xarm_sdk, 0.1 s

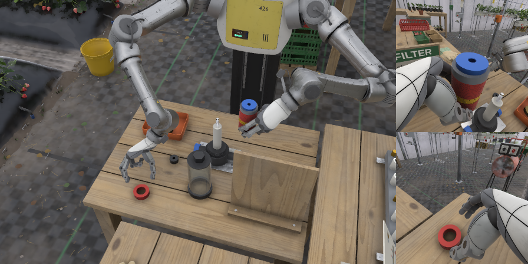R 762 -257 63, 47 17 -87, 34 -94 0, 72, tips 11 6 134, 26 95 136, 7 95 135, -11 43 71. L 579 87 250, -17 -62 -77, -97 25 0, 50, tips 13 -17 134, 26 -82 136, 7 -83 135, -11 -47 60. Base. Camera 1483 216 1186, -65 -22 -73, -30 95 -2
right.set_servo_cartesian([762.5, -256.6, 63.5, 179.8, -30.0, 20.1])
right.set_gripper_position(594)
right.move_thumb(11.4, 6.4, 133.8)
right.move_index(25.6, 94.9, 135.5)
right.move_middle(7.2, 95.1, 135.1)
right.move_ring(-10.9, 43.4, 71.3)
left.set_servo_cartesian([579.1, 87.5, 250.2, 179.6, -39.8, -104.5])
left.set_gripper_position(407)
left.move_thumb(13.0, -16.7, 133.9)
left.move_index(25.9, -82.4, 135.6)
left.move_middle(6.6, -82.8, 135.3)
left.move_ring(-11.0, -46.8, 60.2)
base.move(0.0, 0.0, 0.0)

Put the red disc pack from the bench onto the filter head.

right.set_servo_cartesian([779.7, -250.4, 32.3, 179.8, -30.1, 20.1])
right.set_gripper_position(593)
right.move_thumb(10.9, 6.6, 133.8)
right.move_index(25.5, 94.8, 135.5)
right.move_ring(-10.9, 43.7, 70.5)
left.set_servo_cartesian([579.7, 87.7, 250.3, 179.6, -39.9, -104.5])
left.set_gripper_position(287)
left.move_thumb(21.0, -52.7, 124.9)
left.move_index(23.7, -64.2, 131.5)
left.move_middle(6.1, -64.5, 130.1)
left.move_ring(-11.0, -46.2, 60.3)
